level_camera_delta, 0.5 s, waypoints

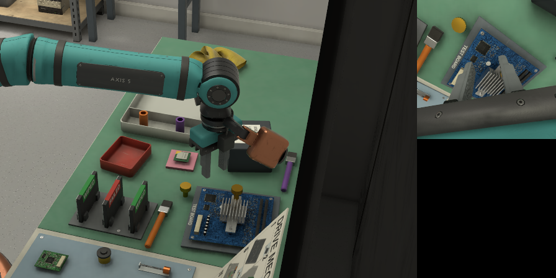R 45 954 1156, 0 100 0, 78 0 62, 37. Camera 1056, 2 60 80, 100 -3 0

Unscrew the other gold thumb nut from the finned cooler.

R530502490499634501500
